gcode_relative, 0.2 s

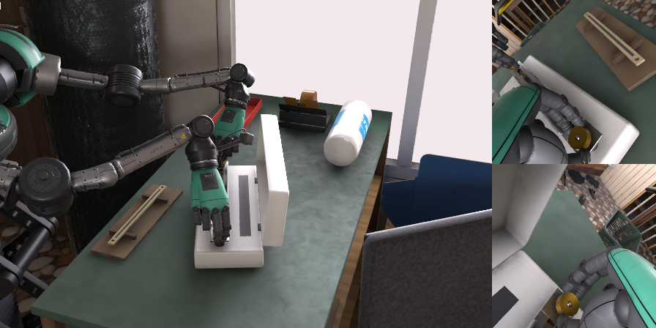R 649 -94 87, -1 0 -100, 38 -92 -1, 24, tips 15 26 124, 24 64 126, 6 66 125, -10 40 66, -21 39 59. L 602 215 87, -1 -1 -100, 24 97 -1, 24, tips 15 -28 124, 23 -67 126, 6 -66 125, -10 -40 66, -21 -39 59. Base. Camera 854 -1092 847, -12 85 -50, 99 14 -1

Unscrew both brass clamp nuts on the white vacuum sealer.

T1 G91 G1 X0.3 Y-0.3 Z-0.1 A-0.1 B-0.2 C1.0 S23.0
T1 M100 (thumb) -0.1 -2.3 0.0
T1 M100 (index) -0.1 -1.7 0.0
T1 M100 (middle) 0.0 -2.4 0.0
T2 G91 G1 X0.3 Y-0.4 Z0.2 A0.2 B-0.1 C0.9 S18.3
T2 M100 (thumb) -0.1 -2.3 0.0
T2 M100 (middle) 0.0 1.0 0.0
